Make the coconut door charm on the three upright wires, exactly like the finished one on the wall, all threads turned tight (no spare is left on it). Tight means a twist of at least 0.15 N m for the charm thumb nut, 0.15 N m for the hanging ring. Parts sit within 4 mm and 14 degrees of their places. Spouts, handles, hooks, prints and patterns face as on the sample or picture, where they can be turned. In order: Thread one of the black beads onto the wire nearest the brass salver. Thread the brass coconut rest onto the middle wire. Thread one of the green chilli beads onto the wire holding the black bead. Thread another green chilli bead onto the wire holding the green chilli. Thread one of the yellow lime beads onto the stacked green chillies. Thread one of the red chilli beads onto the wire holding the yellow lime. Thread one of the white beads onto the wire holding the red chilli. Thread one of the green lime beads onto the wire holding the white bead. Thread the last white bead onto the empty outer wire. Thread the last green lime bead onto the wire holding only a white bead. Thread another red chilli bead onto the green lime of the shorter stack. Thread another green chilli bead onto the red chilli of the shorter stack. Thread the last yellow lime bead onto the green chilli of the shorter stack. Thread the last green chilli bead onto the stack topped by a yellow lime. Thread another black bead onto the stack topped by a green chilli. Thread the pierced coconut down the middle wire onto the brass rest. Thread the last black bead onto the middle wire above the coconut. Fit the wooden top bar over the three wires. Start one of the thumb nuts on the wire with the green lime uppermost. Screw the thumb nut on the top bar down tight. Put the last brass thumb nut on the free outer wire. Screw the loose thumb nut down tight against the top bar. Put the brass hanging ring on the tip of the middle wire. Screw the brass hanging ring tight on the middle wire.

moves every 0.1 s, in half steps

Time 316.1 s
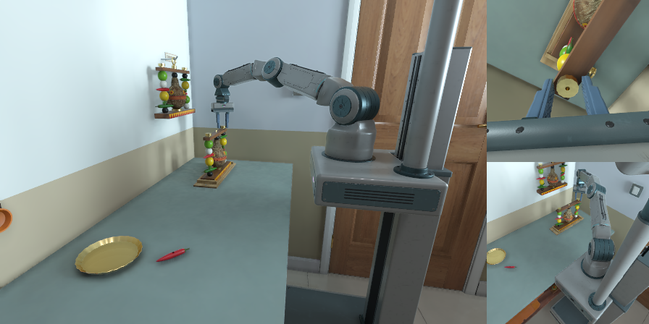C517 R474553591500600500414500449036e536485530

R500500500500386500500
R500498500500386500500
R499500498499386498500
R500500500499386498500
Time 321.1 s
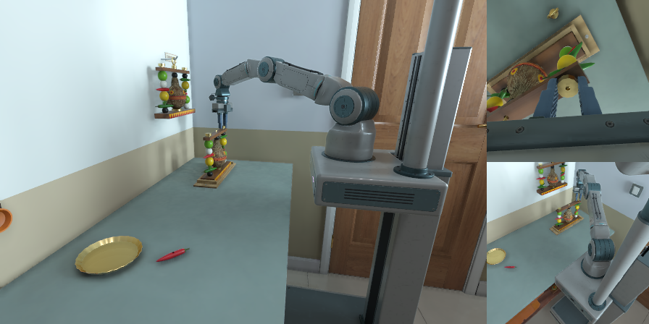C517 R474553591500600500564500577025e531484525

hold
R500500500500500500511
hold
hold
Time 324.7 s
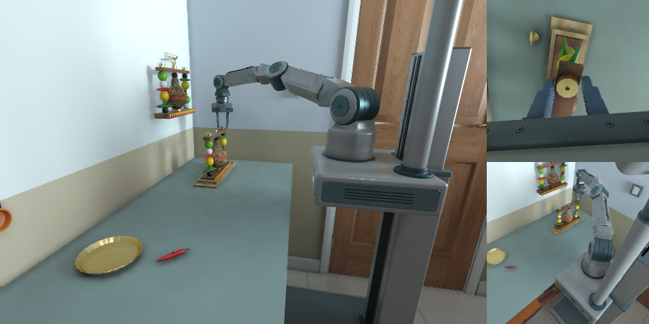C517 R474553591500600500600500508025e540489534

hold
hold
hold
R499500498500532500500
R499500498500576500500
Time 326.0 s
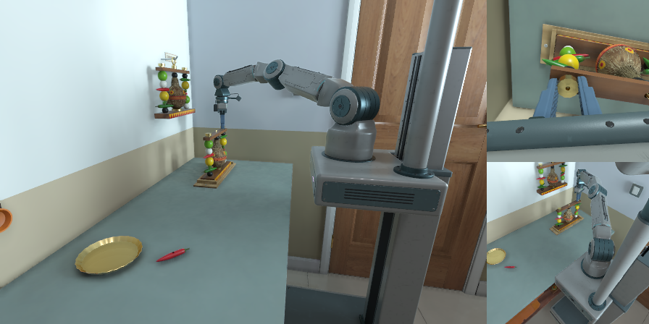C517 R474553591501600500507499400025e538487532

R500500500500610500500
R500500500500610500500
R500500500500610500500
R500500500500610500500
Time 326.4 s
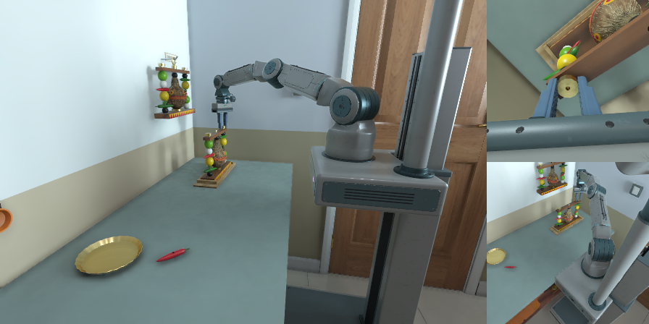C517 R474553591500600499432500426025e536486530

R500500500500610500500e499496498
R500500500500610500500
R500500500500610500500
R500500500500610500500
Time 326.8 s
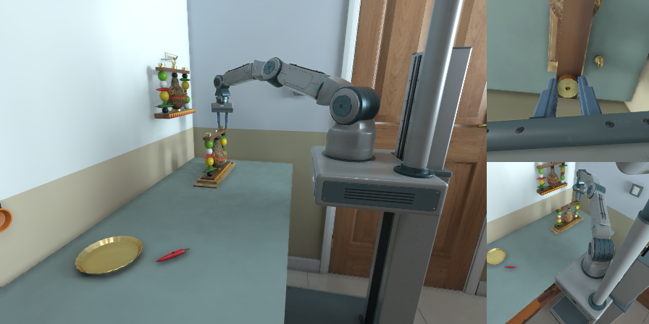C517 R474553591500600499400500498025e535485529

R500500500500610500500
R500500500499610498500
R500500500499580498500
R500500500500536500500
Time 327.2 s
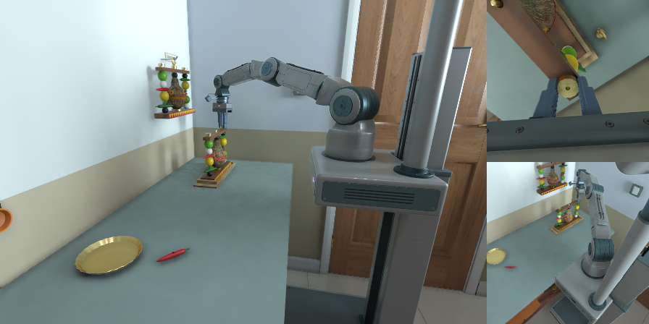C517 R474553591500600499430501572025e534485528

hold
hold
R500500500500504500517
hold
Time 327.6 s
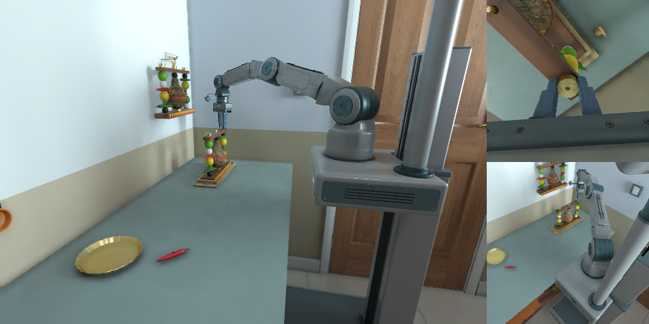C517 R474553591500600499433501574029e534485528

hold
hold
hold
hold
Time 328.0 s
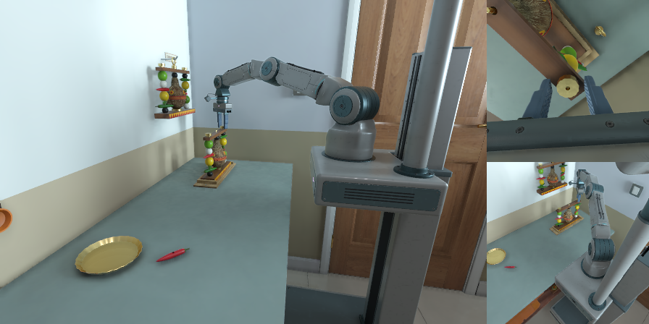C517 R474553591500600499434501575042e534485528

R500474500
R500450494500498500500
R494434464499486502500
R487434429495474506500e529412479
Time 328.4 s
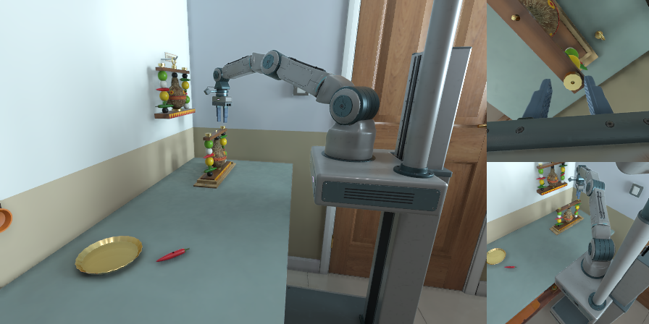C517 R473543586499600498429500570042e535479526

R481456395490462509500
R479482373486454508500
R476496363486450508500
R473498362485448506500
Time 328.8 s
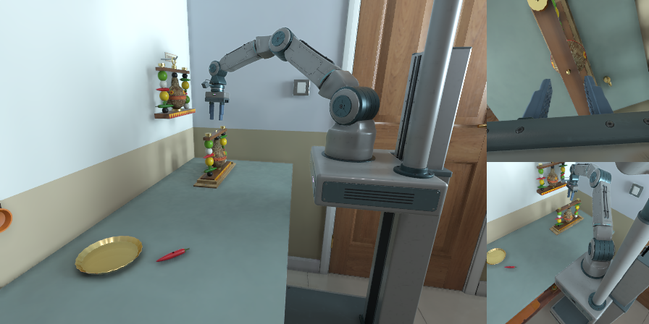C517 R468539559495599488409500542042e542461519

R475498368483450505500
R476498378483454505500e502482485
R482500403487464504500e500490492
R489498436492476500500e496498495
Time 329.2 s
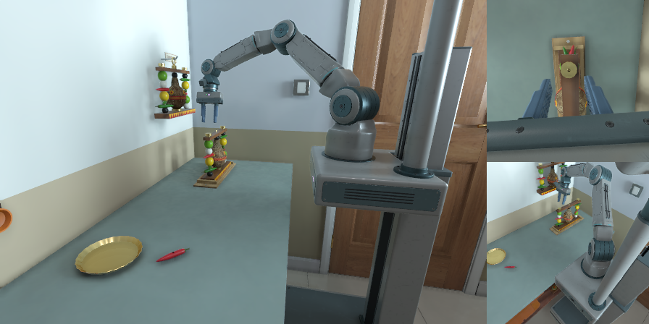C517 R463538536497597477401500513042e542455515

R495500468496488499500e495500497
hold
hold
hold
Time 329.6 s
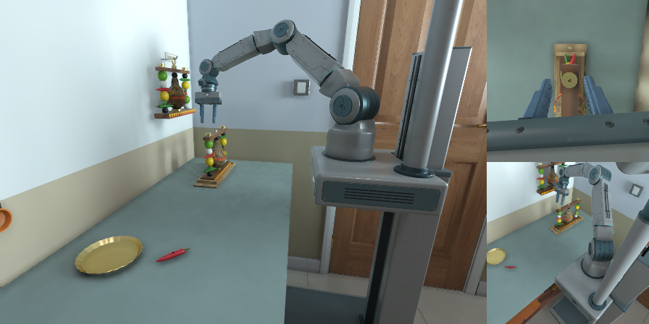C517 R463539533498597476400500509042e541455515

R500500500
B498500505
B495500514
B491500525
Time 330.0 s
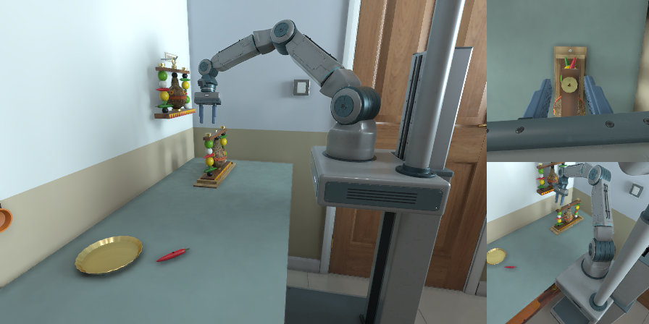C517 R463539531499597476400501508042e541455514

R499498498 B487500536
B484499545
R501500498 B481499553
B478499559
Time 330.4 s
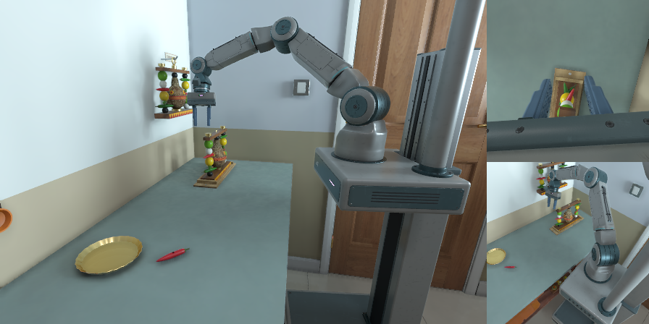C517 R460539508502597476400501493042e541455504

R499500498 B476499565
B474498572
R499500498 B472498577
B471498579
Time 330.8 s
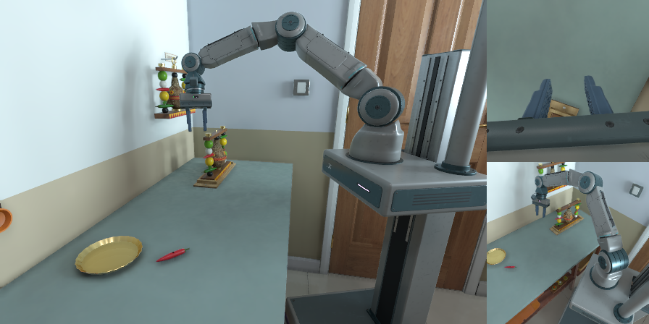C517 R462539479507597477403501475042e542455489

B470498580
B470497583
B470497583
B471497580
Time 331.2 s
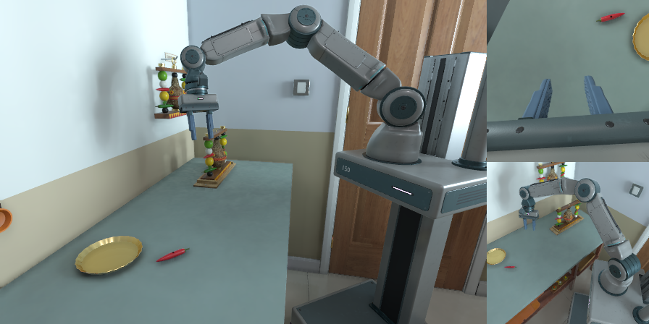C517 R474539438513597479414501449042e548455472

B472498574
B473498570
B475498566
B478498561
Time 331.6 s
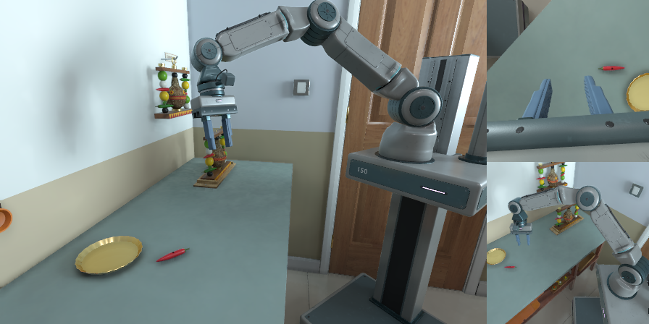C517 R491539411517597483426501432042e556455458

B480498553
R499500502 B483499544
B487499535
B490499526
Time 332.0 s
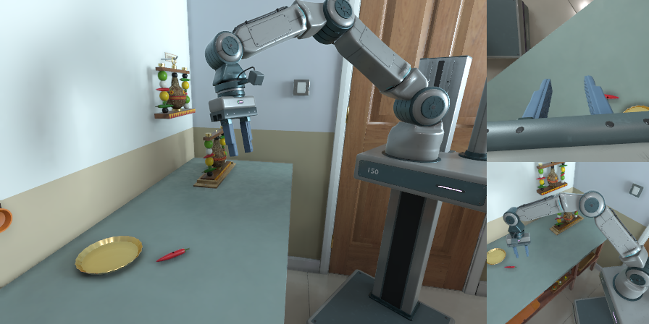C517 R504538397519597485435501424042e564455451

B494499518
R499500502 B497499508
B495499497
B487499486
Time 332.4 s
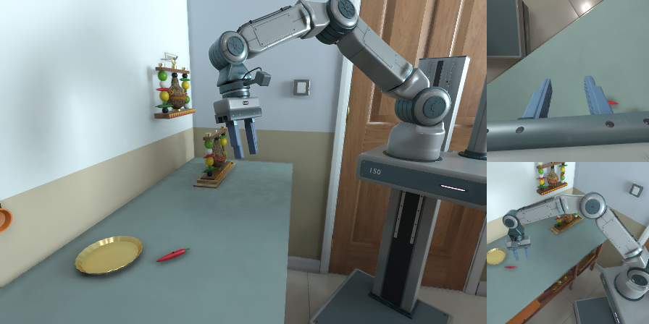C517 R506539396519597485437501423042e566455450

B476500472
R502496506 B466501456
R500498506 B456502443
B448503435
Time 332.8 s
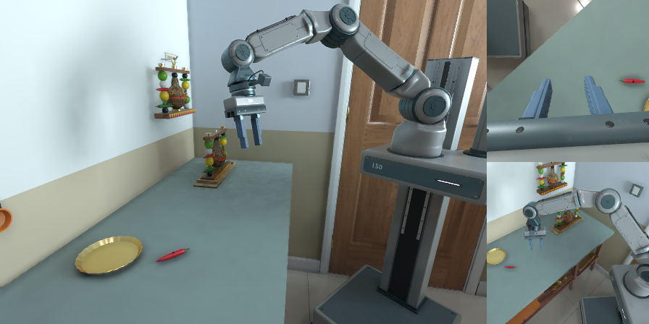C517 R510539425517597483428501431042e574455468

R502498501 B442504429
B437505423
R501500502 B434505420
B432506419
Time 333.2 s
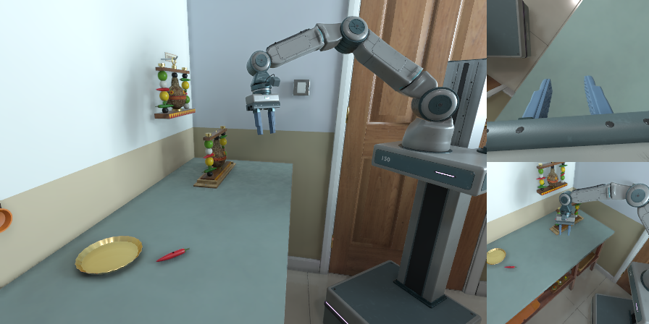C517 R526539474513597479415501448042e596455502

B431506419
B432506421
B436506427
B441505433
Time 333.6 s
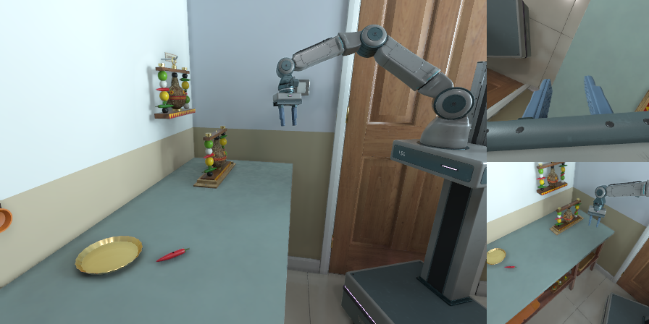C517 R553538522508597477405500469042e629455532

B447504443
R499500496 B455504453
B464503461
B474502473
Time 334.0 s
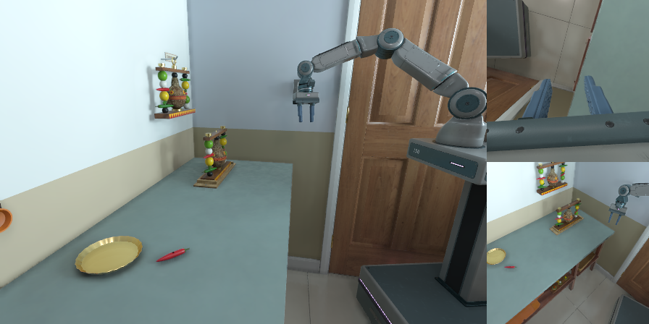C517 R576538547504597476401500483042e654455548

R497502497 B484502486
hold
R497502497 B504502498
B514502495
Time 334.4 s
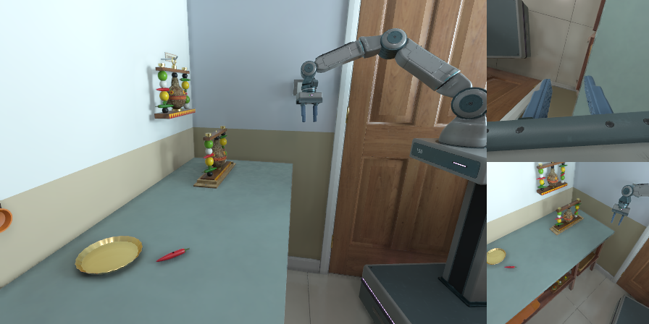C517 R577538547504597476401500484042e659455550

B523501489
B532501483
B540500479
R499500502 B547500477
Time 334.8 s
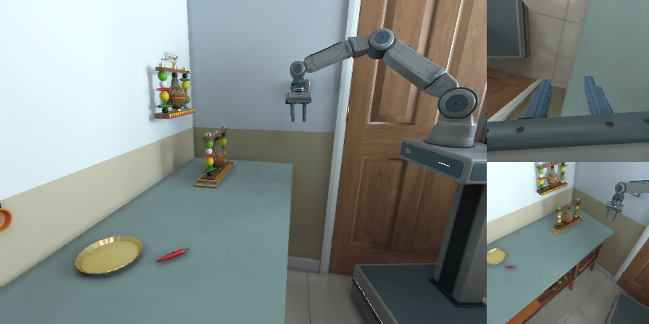C517 R566538549504597476401500486042e647455550

B553499475
B558499475
B563498474
B567498474
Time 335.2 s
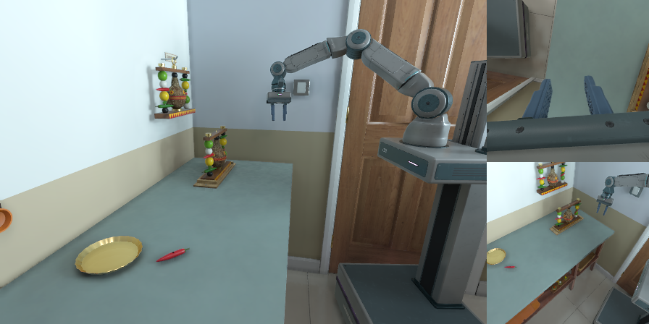C517 R544538557503597476400500491042e625455553

B570497474
B571497476
B571497477
B570497479
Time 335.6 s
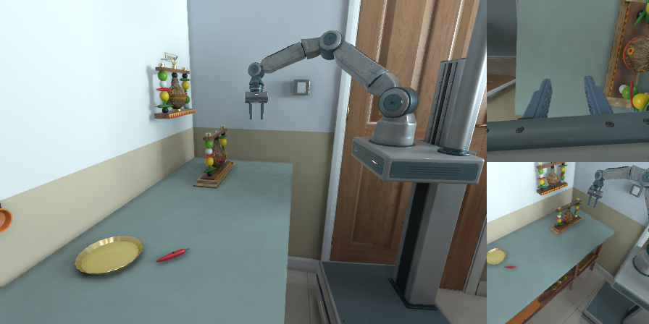C517 R514539570501597476400501498042e598455559

B568497480
R500500500 B565497482
R499500498 B560497485
B554498488
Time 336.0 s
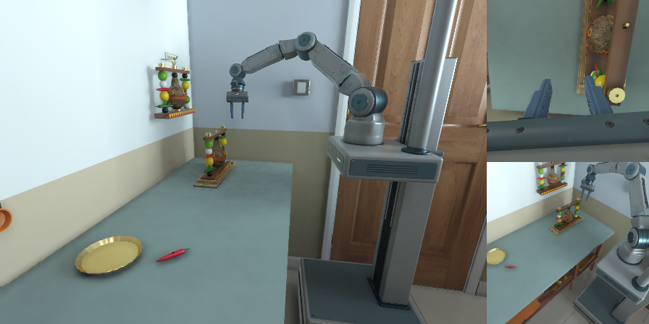C517 R491539582500597476400501504042e573455566

B548498491
B541498492
B533498493
B524499496
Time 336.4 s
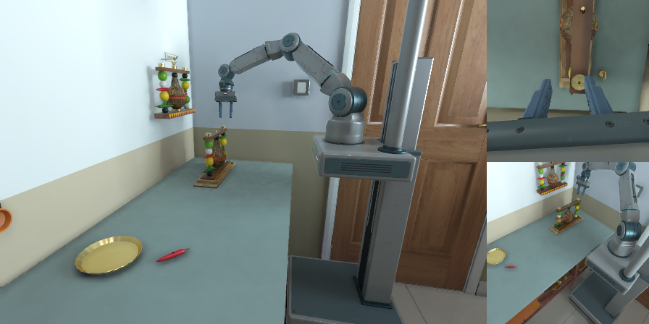C517 R478539588499597476400501507042e557455571

B515499500
B507499500
hold
hold
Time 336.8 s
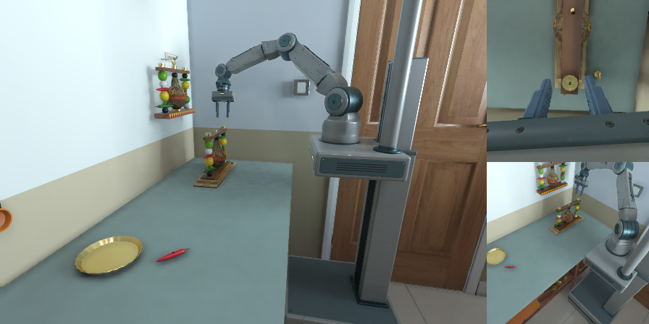C517 R474539589499597476400501507042e553455572

hold
hold
R488508516500500500486 B500500500
R474518533
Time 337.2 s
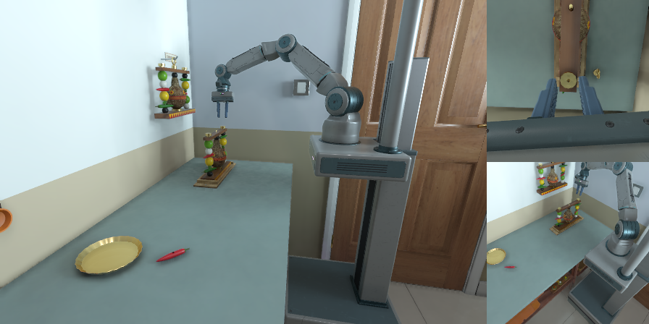C517 R473540591499597476400501507028e552457573

R455536553502502499500
R444548565
R441564568502502501500
R445576560502502501500
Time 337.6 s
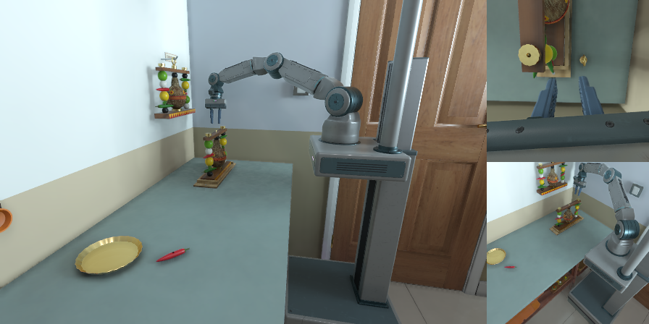C517 R461551604499597477400501508028e540475576

R454592543504502501500
R465604523
R474610504
R480612487502502501500
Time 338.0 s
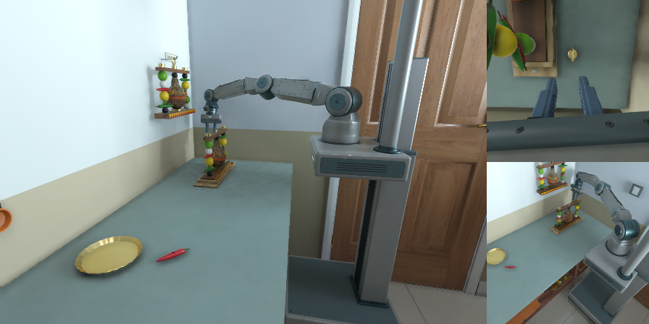C517 R455570608499598478400501509028e530500575

R483606472
R487594464
R490570467
R493546475
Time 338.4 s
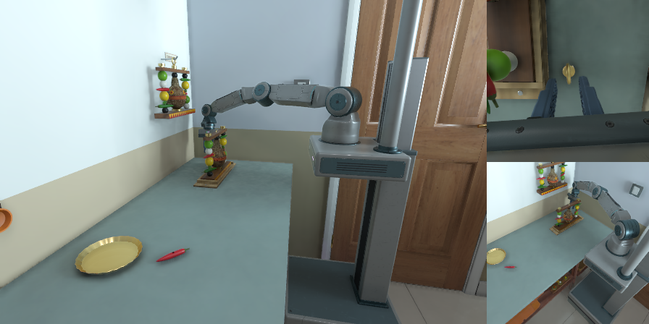C517 R452591601498598479400500510028e527508573

R495522485
R498508494
hold
hold
R500518500
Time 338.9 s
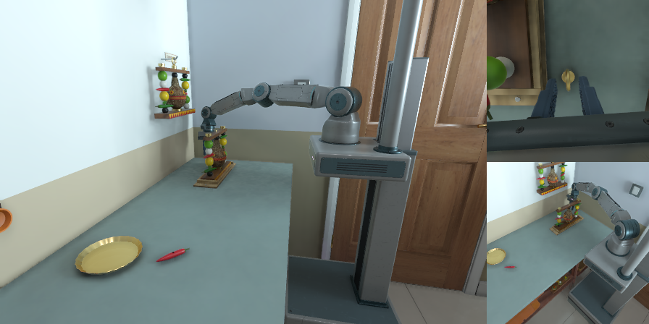C517 R452593600498598479400500510028e527509572

R499540498
R499550498
R499542498
R502524499
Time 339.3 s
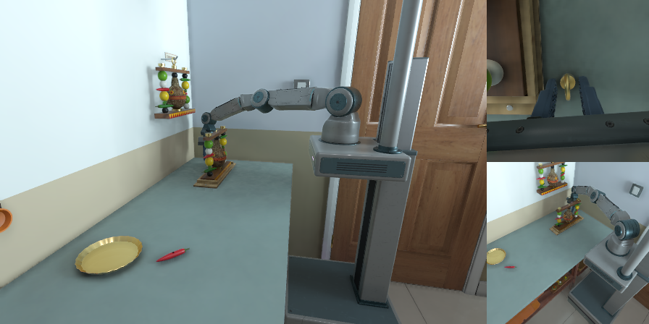C517 R452602599498598479400500510028e526517571

hold
hold
R500500500
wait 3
R499500498
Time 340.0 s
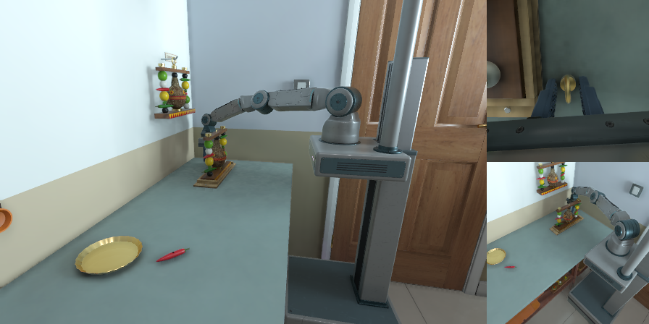C517 R452603599498598479400500510028e526518571

hold
hold
hold
R500500500500500500472
hold
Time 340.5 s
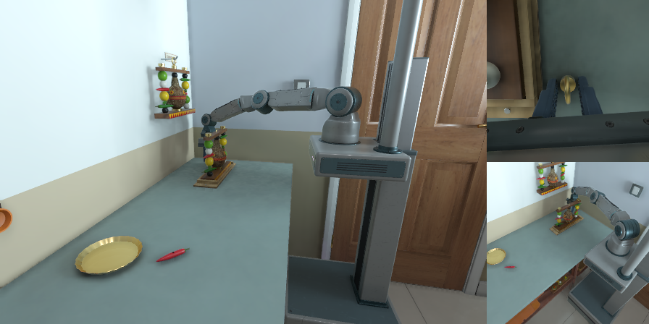C517 R452603599498598479400500510026e526518571

hold
hold
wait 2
R501482502
R501460504
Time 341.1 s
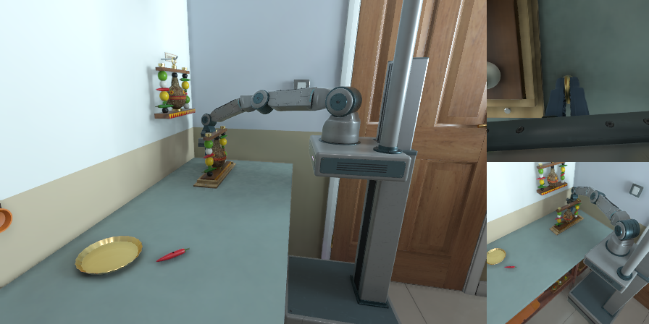C517 R452603599498598479400500510006e526517571

R503434518
R507418529
R513408536e516456518
R520404532e521444521
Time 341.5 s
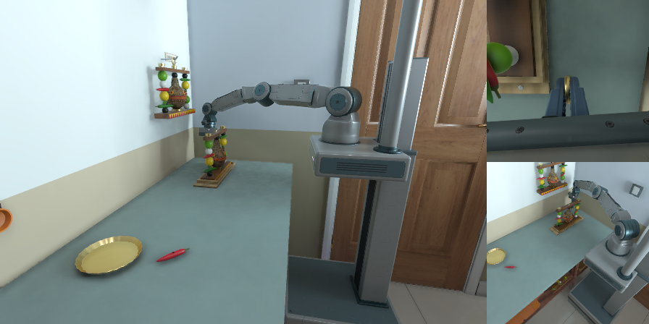C517 R453586605498598479400500510006e528507574

R526400517e529416519
R527398498e536400514
R531398485
R530402476499498498500
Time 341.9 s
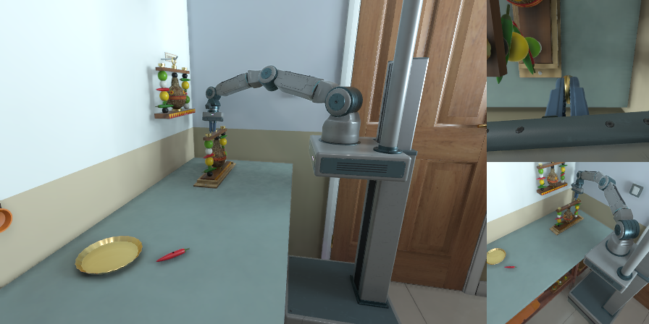C517 R458567606498598479400500510006e536487577

R527406465499488498500
R520414456500478500500
R512436455500470500500
R506460457499466498500
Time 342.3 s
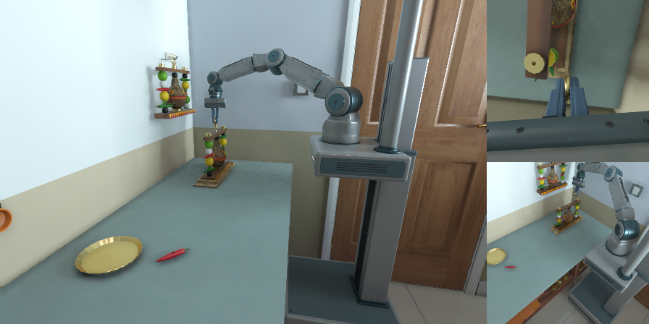C517 R463546597501598480400500496006e541471574

R501478454499464498500
R500486452500464500500
R503490453500462500500
R503492453498462501500e500488492
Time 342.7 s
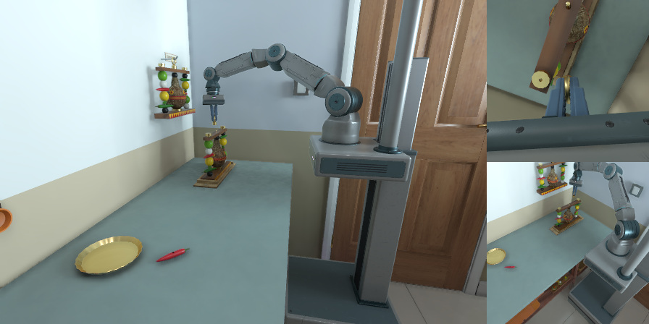C517 R463543589506598480404500472006e541466570

R502494451498464501500e502488491
R504496451500464500500e500486487
R505498448500464500500e497486484
R504498449499464498500e497488484
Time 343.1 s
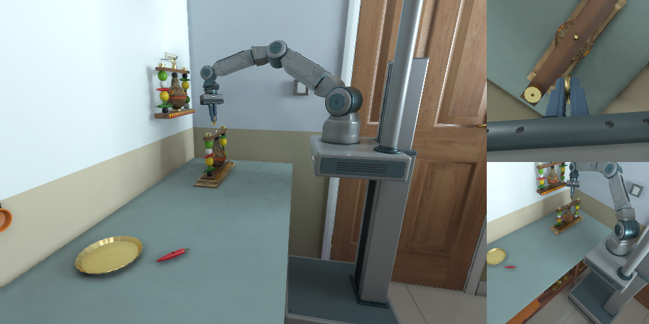C517 R464542577511598482417500444006e541463567

R505498453500466500500e496488487
R504498457500468500500e498488488
R502500466500476500500
R501500477500484500500
